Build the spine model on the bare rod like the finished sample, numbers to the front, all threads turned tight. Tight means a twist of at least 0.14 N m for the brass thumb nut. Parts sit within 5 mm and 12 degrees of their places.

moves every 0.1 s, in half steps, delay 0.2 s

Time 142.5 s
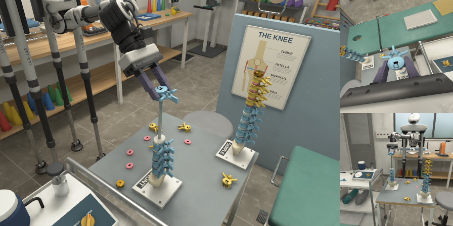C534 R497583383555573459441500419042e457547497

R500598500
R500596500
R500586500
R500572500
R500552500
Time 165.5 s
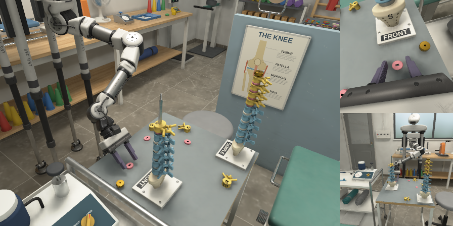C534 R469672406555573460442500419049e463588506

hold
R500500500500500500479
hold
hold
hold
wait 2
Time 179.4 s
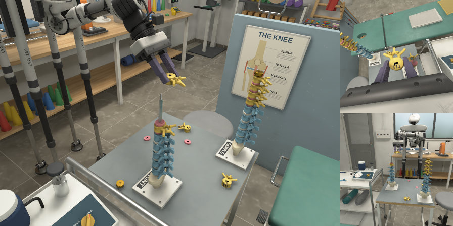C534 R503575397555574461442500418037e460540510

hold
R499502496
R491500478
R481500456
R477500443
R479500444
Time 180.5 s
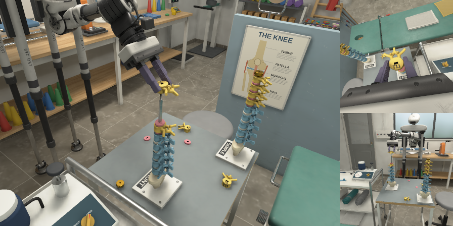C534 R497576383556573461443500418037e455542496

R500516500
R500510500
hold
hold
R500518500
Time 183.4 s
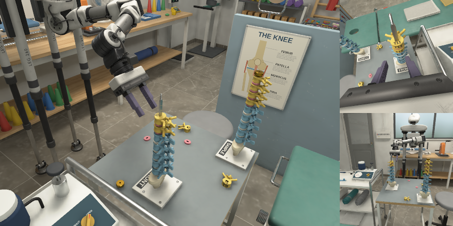C534 R486603397555573459440500420048e463549511

R490580577502506501500
R492580578502506501500
R493580576499508502500
R493582576499508502500e506536570
R494582574500506500500e502534562
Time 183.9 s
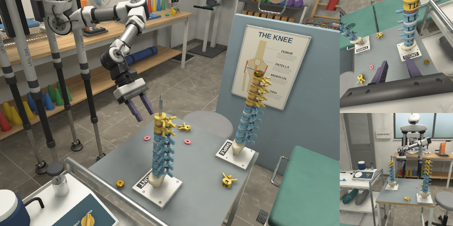C534 R484623418552573456435500424048e467555530

R494582572502506501500
R495586570502508501500
R497586569500508500500
R501582559500506500500e493548551
R501574547500504500500
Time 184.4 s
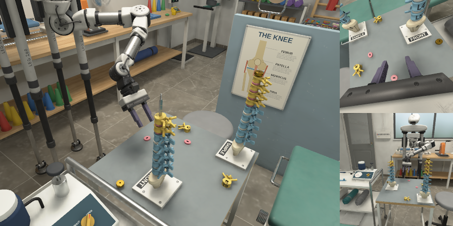C534 R482645437549573452430500428048e468566548

R505560529
R506544515502502501500
R504524506
R502508501
hold
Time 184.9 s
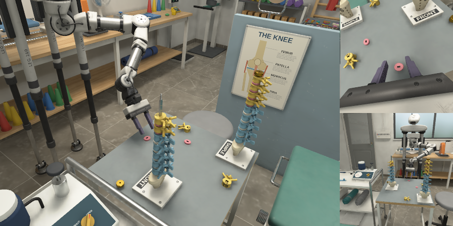C534 R483664448547573451427500431048e466579557

hold
R498522499e500512494
R496542499e498532493
R494544498e498534495
R498532499e498526495
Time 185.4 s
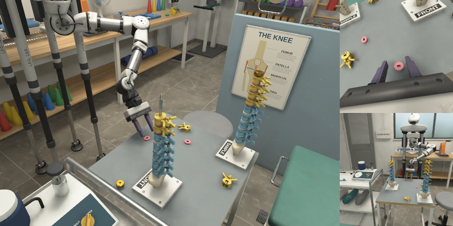C534 R482668448547574451427500431048e466582556

R500516500
R500506500
hold
R500500500500500500481
hold
hold
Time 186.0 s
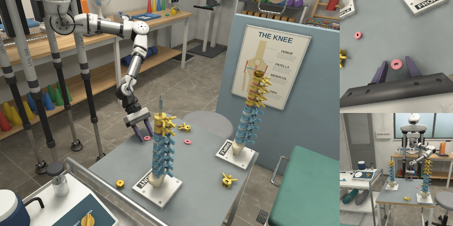C534 R482673447547573451427500431048e465585555

hold
hold
R500500500500500500494
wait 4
R500474500
R503446497e504458506
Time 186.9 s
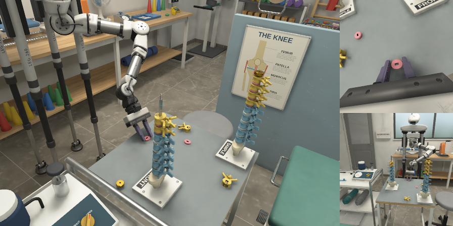C534 R482673447547573451427500431032e465585555

R510420491500496500500e507438498
R515406480500494500500e508426488
R523400470500494500500
R528400463500494500500e503426472
R531400460498494499500e500424468
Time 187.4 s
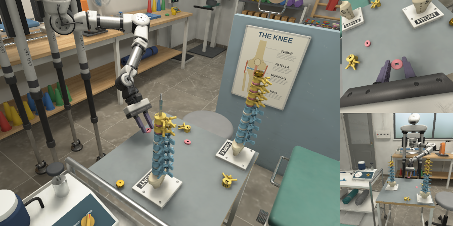C534 R484655445548574452429500429032e467570554

R529402457498494499500
R531404453500494500500
R530406451500494500500e494440462
R528406448500494500500e492444455
R526406448501494498500e491450459
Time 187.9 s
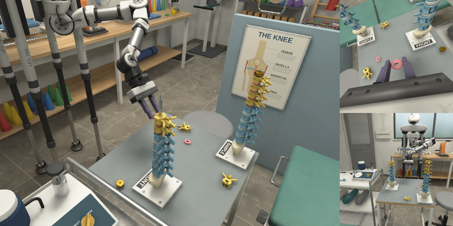C534 R493629433551573455433500425032e466552544

R525408445499494497500e492464455
R524408443498494499500e498490457
R521412439500494500500e498498451
R517414438500494500500
R512412434498494499500
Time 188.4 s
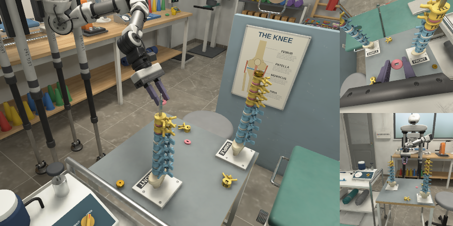C534 R499604419553573457438500422032e465545532

R509412436498494499500e493500434
R508422439500494500500e491504434
R507434448
R504446459501498498500
R502460471499498497500
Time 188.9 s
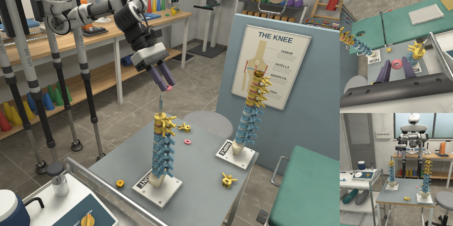C534 R502583402555574460442500419032e462542514

R501480485
hold
hold
hold
R493500478
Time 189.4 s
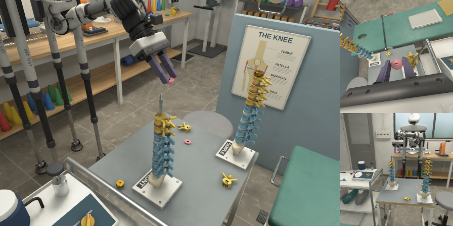C534 R502575397556573461443500418032e460540510

R484500454
R478500442
R478500446
R482502460
R489506475
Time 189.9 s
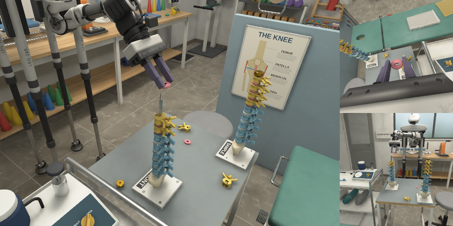C534 R499575386556573461443500418032e456542499

R496510488
R499512497
R500514500
R502514501
R500510500
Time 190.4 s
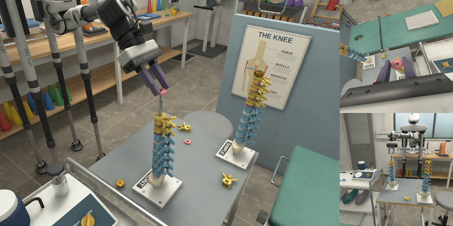C534 R497578383556573461443500418032e455543496

hold
hold
hold
R500522500
R500544500
R502560501
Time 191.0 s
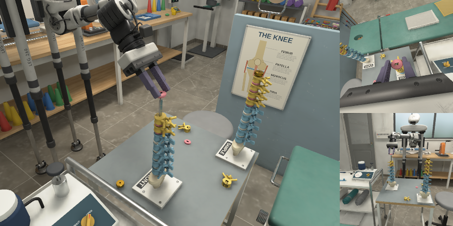C534 R497580383556573461443500418032e456544496

R502562501
R500552500
R500536500502500501514
R500516500
hold
